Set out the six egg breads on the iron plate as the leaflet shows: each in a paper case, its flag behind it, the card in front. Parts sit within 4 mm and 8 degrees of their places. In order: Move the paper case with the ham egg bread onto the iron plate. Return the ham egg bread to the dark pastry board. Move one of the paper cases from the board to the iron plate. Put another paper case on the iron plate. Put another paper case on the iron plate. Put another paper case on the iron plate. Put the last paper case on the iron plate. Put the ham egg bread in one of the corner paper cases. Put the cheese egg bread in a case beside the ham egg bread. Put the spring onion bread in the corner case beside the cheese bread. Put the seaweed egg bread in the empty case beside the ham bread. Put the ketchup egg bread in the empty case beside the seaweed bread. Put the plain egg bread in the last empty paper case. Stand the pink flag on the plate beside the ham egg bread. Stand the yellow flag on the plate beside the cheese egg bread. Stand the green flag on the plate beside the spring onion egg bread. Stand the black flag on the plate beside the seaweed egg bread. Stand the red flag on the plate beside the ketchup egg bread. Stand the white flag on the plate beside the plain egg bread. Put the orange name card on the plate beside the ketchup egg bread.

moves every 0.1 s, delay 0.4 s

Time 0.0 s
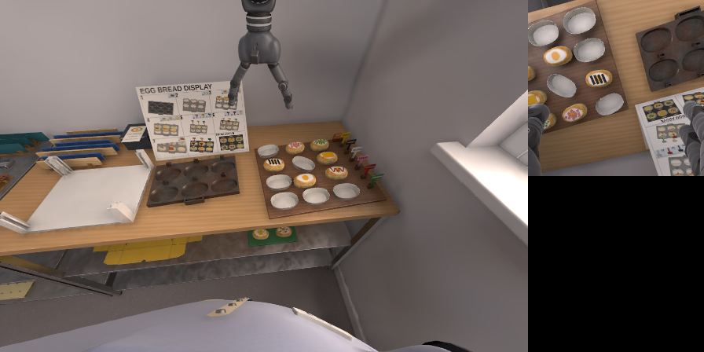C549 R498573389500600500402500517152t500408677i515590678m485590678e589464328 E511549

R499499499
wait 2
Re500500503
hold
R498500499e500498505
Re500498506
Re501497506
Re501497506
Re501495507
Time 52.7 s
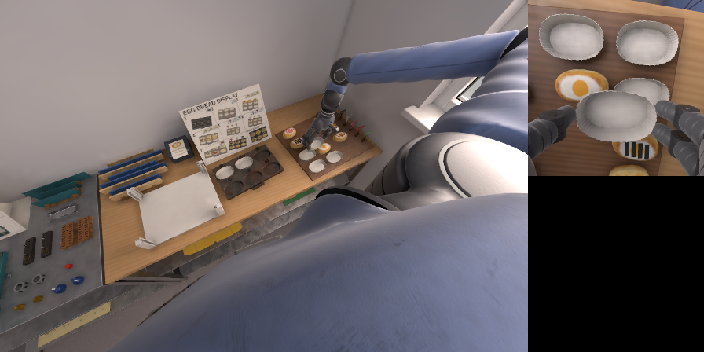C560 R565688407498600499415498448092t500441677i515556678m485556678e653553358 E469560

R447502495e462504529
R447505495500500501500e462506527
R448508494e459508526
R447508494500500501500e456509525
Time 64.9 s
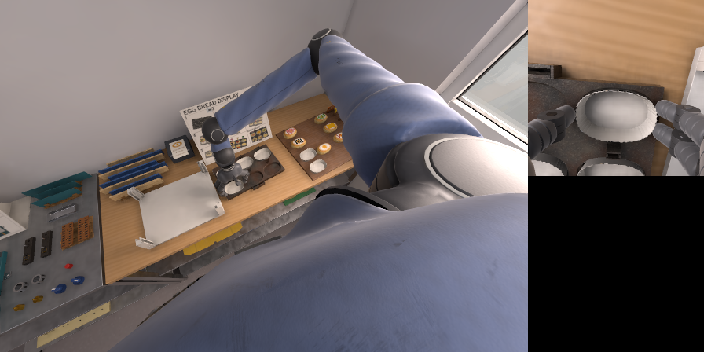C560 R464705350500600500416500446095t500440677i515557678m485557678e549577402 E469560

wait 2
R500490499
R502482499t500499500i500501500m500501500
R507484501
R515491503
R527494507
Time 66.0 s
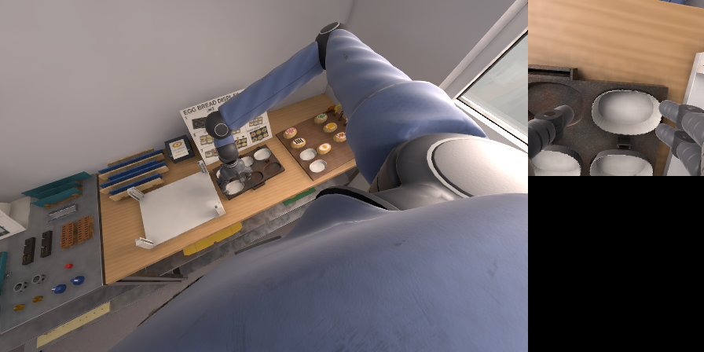C560 R470699351500600500416500446100t500438677i515561678m485561678e554573402 E469560

R551496513e562491484
R550497513e562491481
R552497513e563490477
R552497513
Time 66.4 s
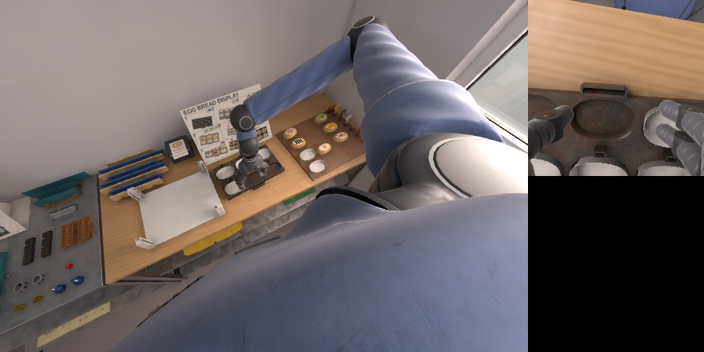C561 R490697357500600500415500447100t500438677i515561678m485561678e576569400 E469560

R550497513
R551497513500501499500
R551496513
R550497513e552489465
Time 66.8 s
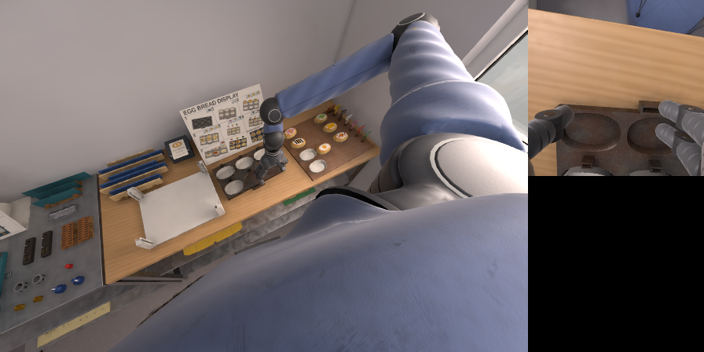C561 R512696364500600500415500447100t500438677i515561678m485561678e603565393 E469560

R551497513e550487463
R551496513
R550496513
R550497513500501500500
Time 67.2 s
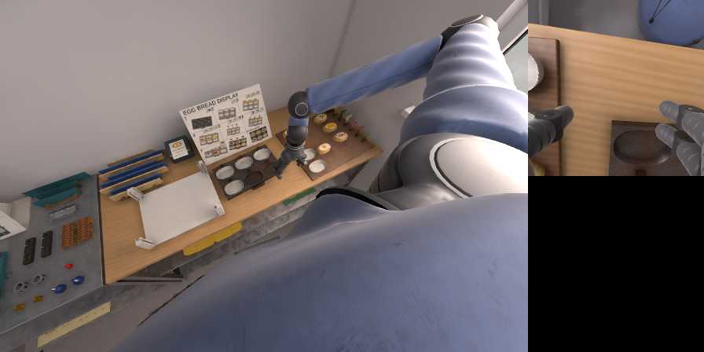C560 R535695370500600500415500448100t500438677i515561678m485561678e628561379 E469560

R546497511
R535497509
R523498506
R512498503
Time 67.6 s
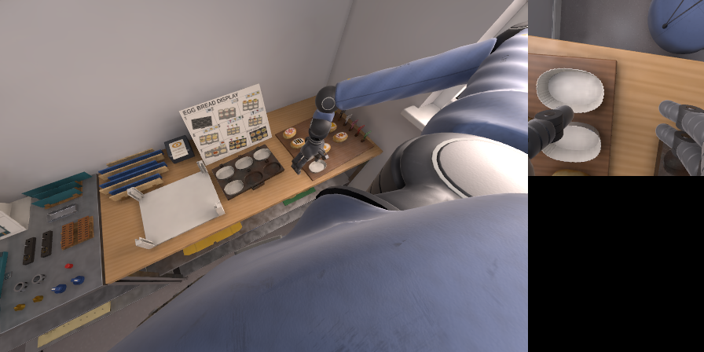C560 R557694377500600500415500448100t500438677i515561678m485561678e648556363 E469560

hold
hold
R499499498
R500501498
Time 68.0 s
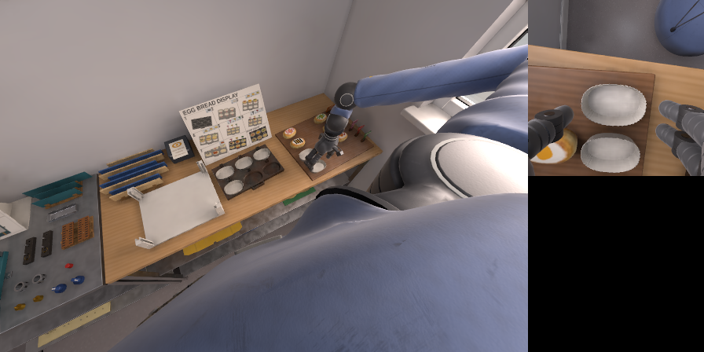C560 R571694381500600500414500448100t500438677i515561678m485561678e659554350 E469560

R499510498
R499520499
R498522499
R499516499
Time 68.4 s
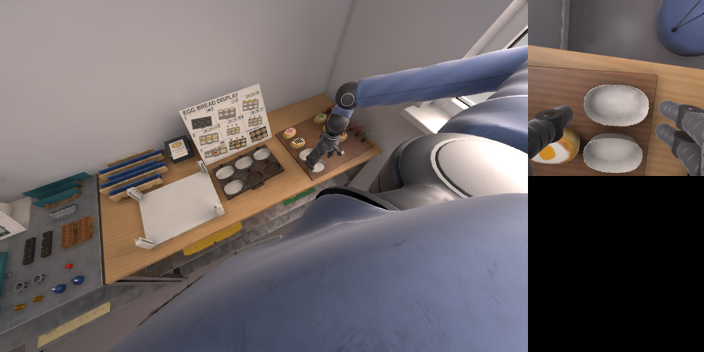C560 R571694381500600500414500448100t500438677i515561678m485561678e660554349 E469560

R500508499
R500501498
hold
Rt500505500i500496500m500495500
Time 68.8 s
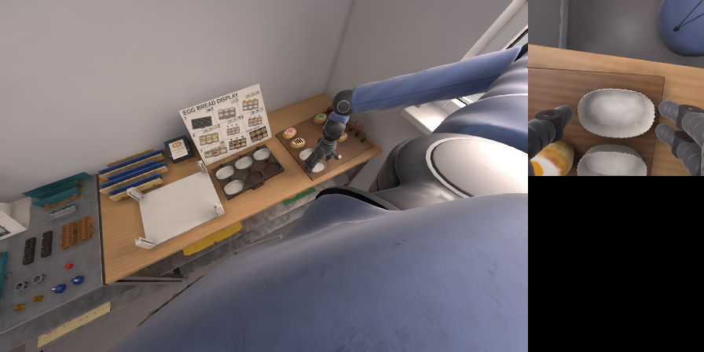C560 R571702381500600499414500448100t500438677i515561678m485561678e657556353 E469560

Rt500506500i500495500
Rt500505500i500495500m500495500
Rt500498500i500495500m500495500
Rt500501500i500498500m500497500
